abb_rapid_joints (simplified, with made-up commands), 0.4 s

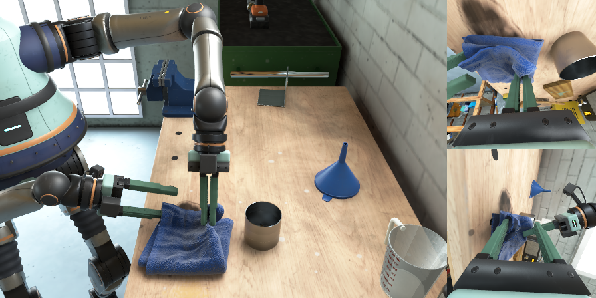R joints 34 0 -52 91 -146 39 -96, 483 198 62, 46 84 -30, 13 27 95, 57. L joints 106 51 -118 89 105 -44 -8, 575 238 64, 40 -33 -85, 63 77 0, 5. Torso joints 336. Camera 1048 -87 652, -64 49 -58, 60 80 0
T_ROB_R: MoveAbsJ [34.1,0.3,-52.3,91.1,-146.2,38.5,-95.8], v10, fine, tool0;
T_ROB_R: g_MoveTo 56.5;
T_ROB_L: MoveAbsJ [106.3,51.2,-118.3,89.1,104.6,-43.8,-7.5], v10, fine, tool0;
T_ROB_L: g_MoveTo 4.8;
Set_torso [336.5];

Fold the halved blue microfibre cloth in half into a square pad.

T_ROB_R: MoveAbsJ [39.6,-3.5,-52.3,89.1,-146.3,51.3,-91.3], v60, fine, tool0;
T_ROB_L: g_MoveTo 0.0;
